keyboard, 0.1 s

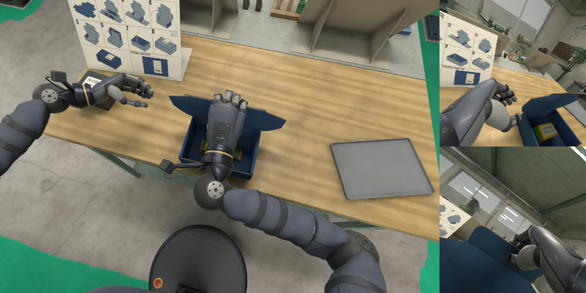R 6 418 292, 15 55 82, 10 -83 54, 0, tips 16 41 124, 23 54 125, 3 53 125, -13 53 122, -27 57 109. L -221 491 363, 86 47 -22, -25 0 -97, 26, tips 15 -26 124, 21 -67 125, 4 -67 125, -13 -68 121, -27 -70 109. Base. Camera 1527, -1 92 39, 100 1 0

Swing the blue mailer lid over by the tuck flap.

R> a1 f4 s2 i3 l1 L> x1
